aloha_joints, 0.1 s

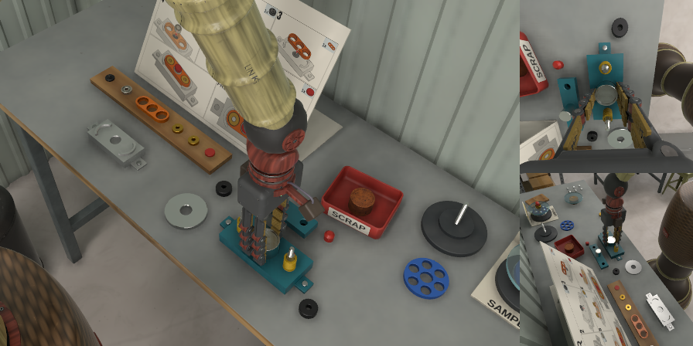R joints -3 15 44 99 0 22 -102, 503 26 43, 1 0 -100, -97 -25 -1, 42. Torso joints 260. Camera 176 -401 867, 37 52 -77, 84 -54 4
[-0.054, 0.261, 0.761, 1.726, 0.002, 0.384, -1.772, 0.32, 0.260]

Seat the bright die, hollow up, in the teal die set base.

[-0.051, 0.267, 0.760, 1.721, 0.020, 0.388, -1.792, 0.25, 0.260]
